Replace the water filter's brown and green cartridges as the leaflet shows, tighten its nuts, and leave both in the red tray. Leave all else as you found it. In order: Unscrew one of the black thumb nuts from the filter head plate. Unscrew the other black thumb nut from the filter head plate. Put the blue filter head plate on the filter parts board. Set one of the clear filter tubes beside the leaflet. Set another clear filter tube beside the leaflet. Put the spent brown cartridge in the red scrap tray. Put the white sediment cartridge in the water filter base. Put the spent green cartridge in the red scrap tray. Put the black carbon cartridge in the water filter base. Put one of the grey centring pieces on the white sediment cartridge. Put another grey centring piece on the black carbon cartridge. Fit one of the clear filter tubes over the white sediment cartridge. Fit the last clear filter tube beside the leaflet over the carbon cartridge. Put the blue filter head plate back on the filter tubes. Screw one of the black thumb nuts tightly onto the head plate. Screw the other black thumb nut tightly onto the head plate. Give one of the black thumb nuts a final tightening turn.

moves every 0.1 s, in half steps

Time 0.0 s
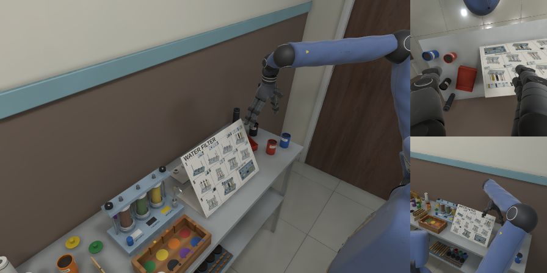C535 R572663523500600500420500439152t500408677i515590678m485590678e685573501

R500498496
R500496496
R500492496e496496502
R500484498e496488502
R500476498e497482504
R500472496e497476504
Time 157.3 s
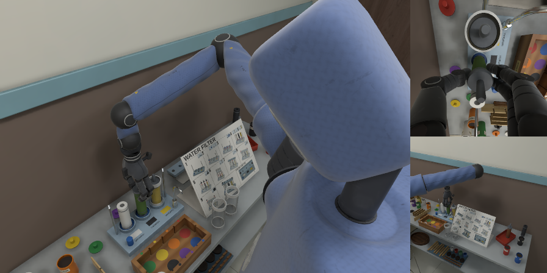C535 R438702438500600500576500435029t500474676i515525677m485526678e522577493

R501406497
R501396497t500510497
R501394497
R499394498e515458494
R500396500501506497500e515456494
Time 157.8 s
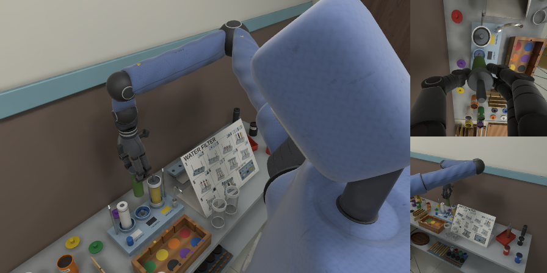C535 R438673438499600500576501435029t500474676i515525677m485526678e528566493

R501394502501520497500e516464496
R502396508502536499500e520464496
R503406519502562499500e525448491
R504416525499586498500e527442488
R506436528499598498500e527452490
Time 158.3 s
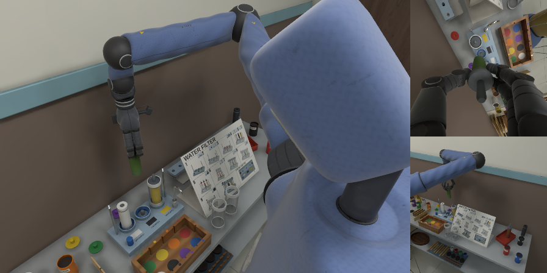C535 R439649443499600500531500405029t500474676i515525677m485526678e534553490

R507454530502602499500e523464492
R505468531502600499500e520476496
R505474527500596500500e519484497
R507480521500580500500e514490497
R506484515502558499500e511492499
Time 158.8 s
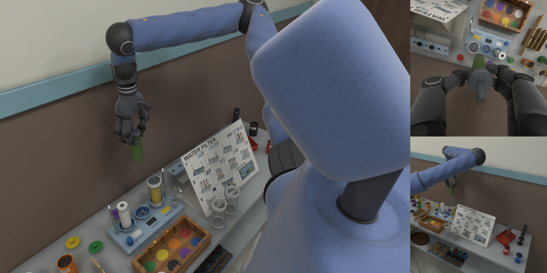C535 R440642451500600500449500414029t500474676i515525677m485526678e540546489

R504490507502530499500e504498500
R502494499e503502501
Re501504502
R500496496500500500500
hold
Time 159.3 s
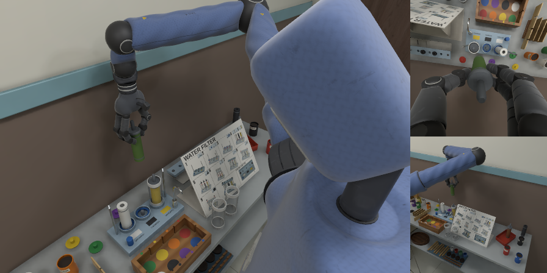C535 R440642452500600500441500419029t500474676i515525677m485526678e540545489

R503496496
B499497497
B498492492
B497486487
B495480481
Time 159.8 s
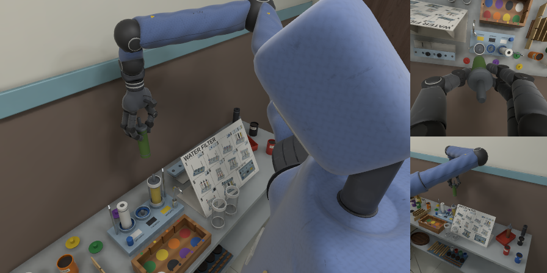C535 R447642459501600501439501421029t500474676i515525677m485526678e547545492

B493475476
B492471471
B491467467
B490463464
B489460461
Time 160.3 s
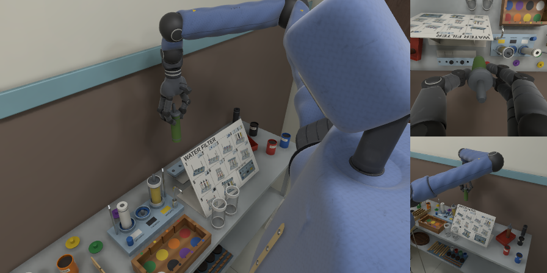C535 R474642484500600500431500428029t500474676i515525677m485526678e578545507

B488458459
B488457458
B488457458
B488458458
B489459460
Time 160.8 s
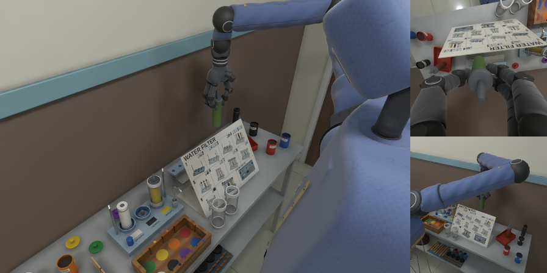C535 R522642517500600500420500441029t500474676i515525677m485526678e624545521

B489461462
B490464465
B491468469
B493473473
B494477478
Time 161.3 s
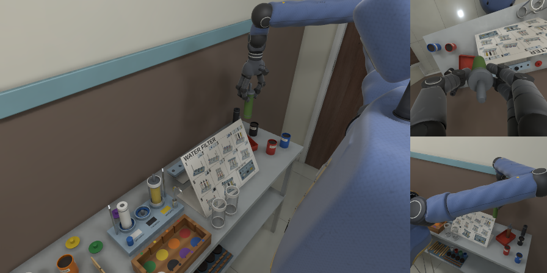C535 R556642534500600500413500450029t500474676i515525677m485526678e662545527

Rm500490497 B495482483
B497488489
B499495494
hold
hold
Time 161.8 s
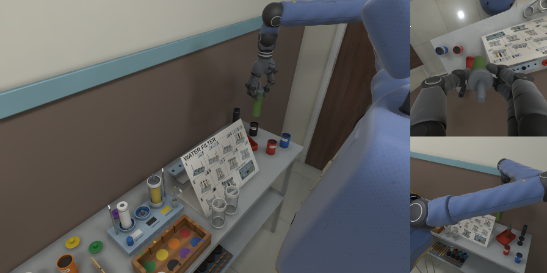C535 R567642539500600500412500453029t500474676i515525677m485526678e673545527

hold
hold
R500506520
R493516544
R487528567
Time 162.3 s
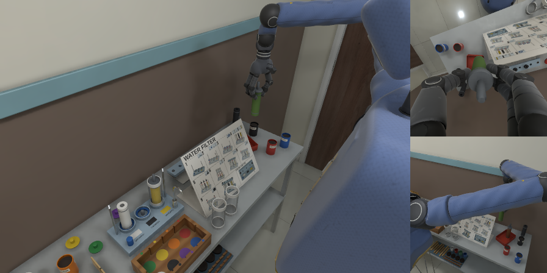C535 R567644543500600500412500453029t500474676i515525677m485526678e672546528

R484540577e474514513
R485556576e472518515
R489568563e476528517
R492580549e477534518
R496590534e480538518
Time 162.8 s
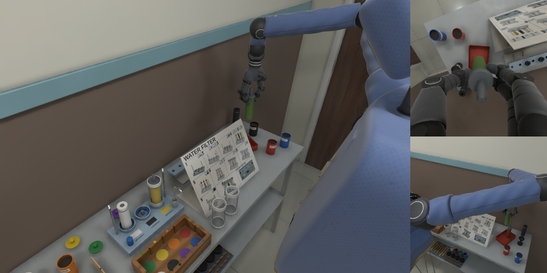C535 R563661563501600499412500453029t500474676i515525677m485526678e663551532

R498596516e487546518
R499598504e488546516
R500598497e487544515
R499594494
R499582494e497560515
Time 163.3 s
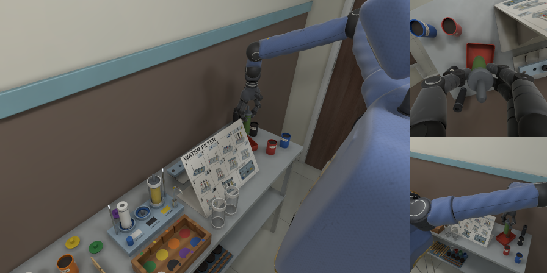C535 R563691566501600500412501453029t500474676i515525677m485526678e658562537

R501564496e508568513
R502542497e510558510
R501522496e508538506
R500508493
hold
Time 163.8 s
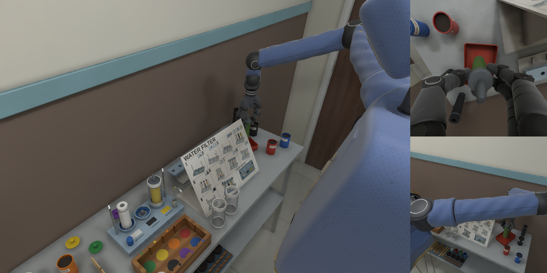C535 R563700565500600500412500453029t500474676i515525677m485526678e659573539

R500496497500500503500
R500496497
hold
hold
hold
R502494497
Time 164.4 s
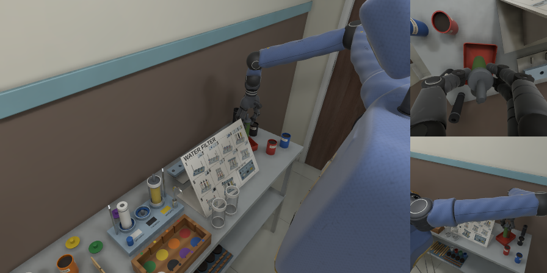C535 R563700565499600500412499453029t500474676i515525677m485526678e660573539

hold
hold
hold
R500518497
R501540496501500498500e485530507
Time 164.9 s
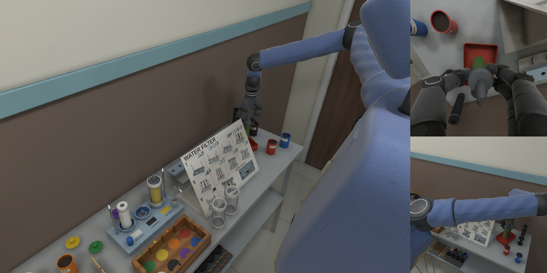C535 R563703565500600500412500453029t500474676i515525677m485526678e660574539

R501550496e487546508
R499548494e495542507
R501536496
R501520496500500500500
R501506496
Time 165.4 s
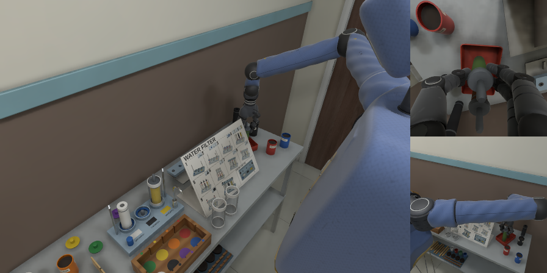C535 R563713565501600500412501453029t500474676i515525677m485526678e658582540

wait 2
R500498497
R500502497
R500506497
R501494498
R502494497
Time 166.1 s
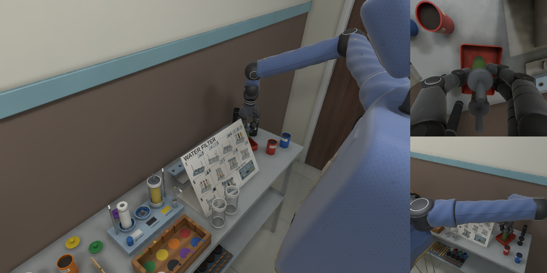C535 R563713565501600500412500453029t500473676i515524677m485526678e658582540

hold
hold
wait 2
Rt500506498i500495499m500494498
R500492497t500501500i500499500m500499500
R500490497t500499500i500501500m500501500
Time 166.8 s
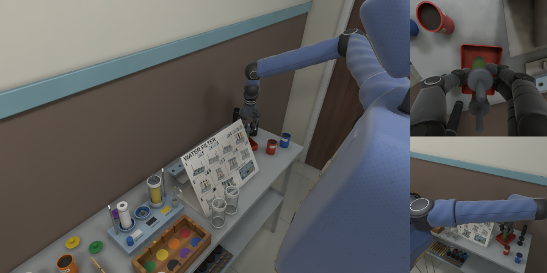C535 R563713565501600500412500453030t500473676i515525678m485526678e658582540

R500488497t500498500i500503500m500503500
R500486497t500497500i500504500m500504500
R500482497t500494500i500507500m500506500
R500464497t500490500i500511500m500510500
R500440497t500491500
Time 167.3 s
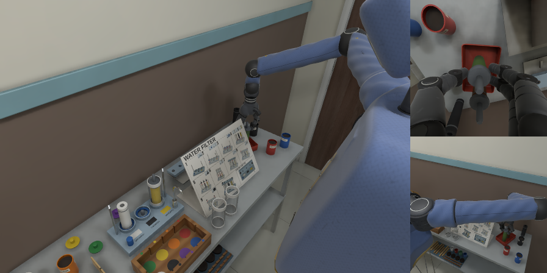C535 R563709565500600500412500453045t500465676i515532678m485534678e659580540

R501416498i500506500e516474494
R500402503500500500500i500503500e513462492
R497402518500496500500
R493416537503492500500
R489444561504488501500t500504500i500497500m500497500
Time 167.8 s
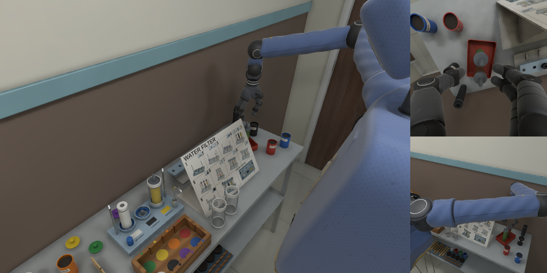C535 R563685570499600501413500450056t500460676i515539678m485539678e663572538

R487476580504486501500t500502500i500498500m500498500
R485504593506482502500t500504500i500497500m500496500e463498508
R485524597507480505500t500500501i500499500m500499500e459506510
R486534598507482505500t500499500e456514510
R487536597508482506500t500499500
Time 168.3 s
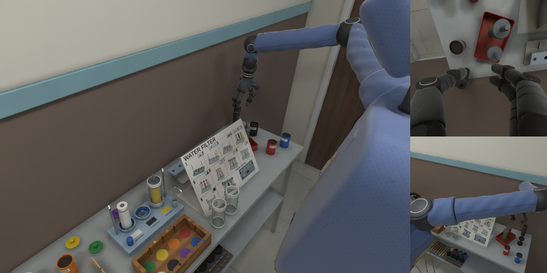C535 R559688595496600504422499437051t500462677i515536678m485536678e653571540

R486534596510482507500
R488534592508482506500
R490530579509484504500e456542510
R492524563508488503500e465542507
R496516544505492503500
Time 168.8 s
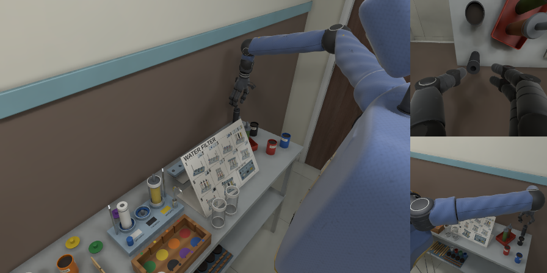C535 R555697619491599508433500426052t500462677i515536678m485536678e642579542

R497506525505494503500
R499500509
hold
hold
hold
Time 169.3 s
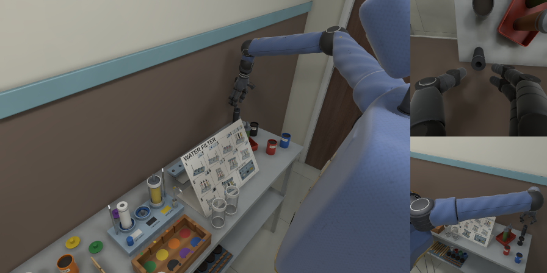C535 R555698623489599509435500424052t500462677i515536678m485536678e641580542

hold
hold
hold
R499496494
hold
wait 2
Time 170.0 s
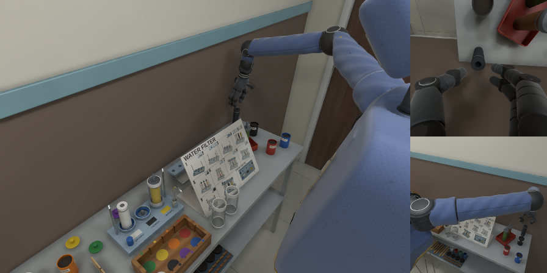C535 R554698623489599509435500424052t500462677i515536678m485536678e641580542

R503516500
R504538501t500503500i500497500m500497500
R503552500i500498500
R501554498i500498500m500498500
R502544497t500504499i500497500m500497500
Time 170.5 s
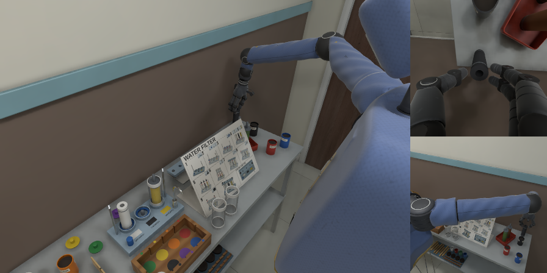C535 R555710623490599509435500424046t500465677i515534678m485534678e638586543

R502530494t500504500i500496500m500496500
R502514494t500505500i500496500m500495500
R502504497t500504500i500496500m500495500
R500498497t500505500i500496500m500495500
R500498497t500504500i500496500m500496500
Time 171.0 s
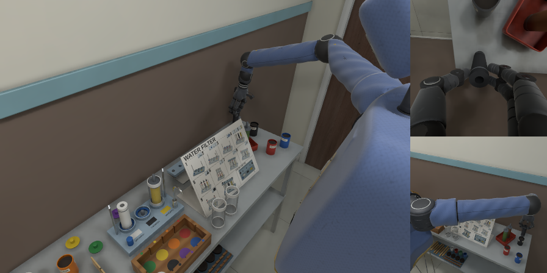C535 R555714623489599509435500424033t500472676i515528678m485527678e638589543

Rt500500501i500501500m500499500
Rt500503499i500498499m500497499
R501492496t500508497i500494498m500494498
R501470496t500511496i500492498m500492498e493490500
R500442497e496476499
R500416497t500510497i500492498m500492498e498470499
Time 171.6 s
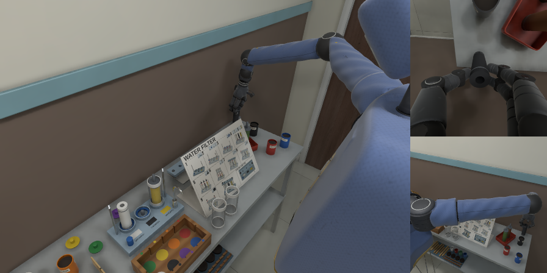C535 R555709623489599510435500424029t500474676i515526677m485525678e640585543

R501398496e497462498
R501394496e495460497
R498390496e491458496
R494392491498498499500e489456495
R488398479498496499500
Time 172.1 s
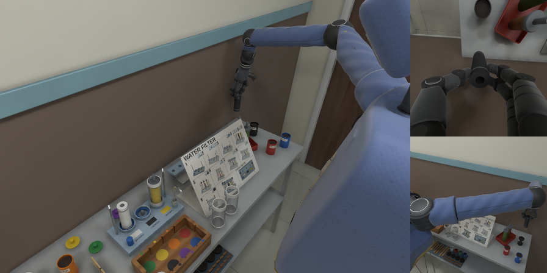C535 R555681623489599510436500423028t500474676i515526677m485524678e643572541

R476416458498492499500
R464436437498486499500
R453460422498482499500
R445478412498478499500e487486498
R443488408498478499500e484488498
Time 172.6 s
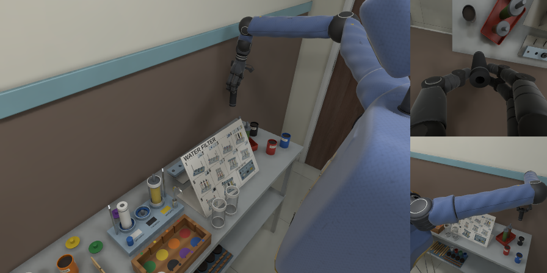C535 R544667606488599508447500415028t500474676i515526677m485524678e645565540

R443486408500478500500e483492500
R443486408500478500500e480494500
R444486406497478500500e474494501
R443488408497478500500e470494501
R443488408497478500500e470496501
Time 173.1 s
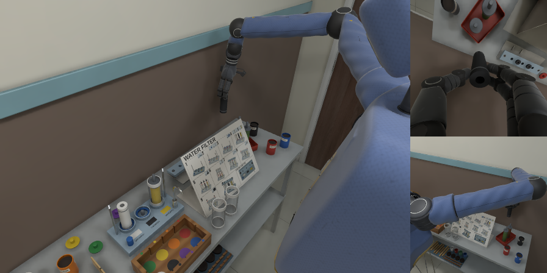C535 R530664584487599506463500407028t500474676i515526677m485524678e640561539

R445488409497478500500e466494500
R445488409500478500500e464490499
R444488406500478500500e461494499
R443486405497478500500e457494499
R443486408497478500500e455492497
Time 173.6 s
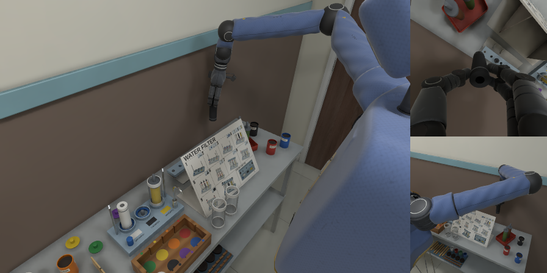C535 R513662557486599502485500401028t500474676i515526677m485524678e631558539

R445488409499478502500e451492497
R445488409500478500500e449492496
R445488409500478500500e443492494
R443488408497478500500e444492492
R443486408497478500500e441492490
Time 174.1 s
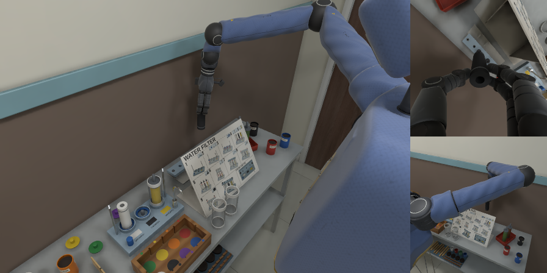C535 R498660533486599499506500400028t500474676i515526677m485524678e616554537

R446486407500478500500e439492489
R446488407500478500500e436492486
R443488408499478502500e434494485
R443488408499478502500e434492482
R445486409499480502500e432492478
